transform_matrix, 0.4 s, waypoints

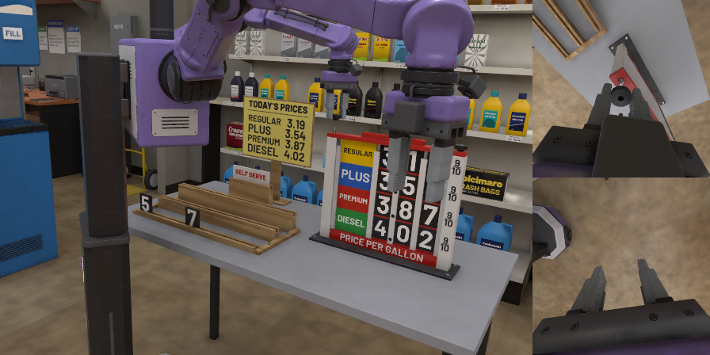R 231 -777 391, 0 0 -100, 30 -95 0, 47. L 539 -68 387, 0 0 -100, 98 -20 0, 29. Base. Camera -195 -1252 558, 39 88 -26, 92 -39 4
right matrix: 0.954 0.300 0.002 0.231 0.300 -0.954 0.000 -0.777 0.002 0.000 -1.000 0.391; gripper: 0.047
left matrix: 0.201 0.980 -0.001 0.539 0.980 -0.201 0.001 -0.068 0.000 -0.001 -1.000 0.387; gripper: 0.029
base: 0.000 0.000 0.000

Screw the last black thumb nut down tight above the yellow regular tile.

right matrix: 0.953 0.304 0.000 0.231 0.304 -0.953 -0.001 -0.777 0.000 0.001 -1.000 0.391
left matrix: 0.201 0.980 0.000 0.538 0.980 -0.201 0.000 -0.067 0.000 0.000 -1.000 0.363; gripper: 0.019
base: 0.000 0.000 -0.001
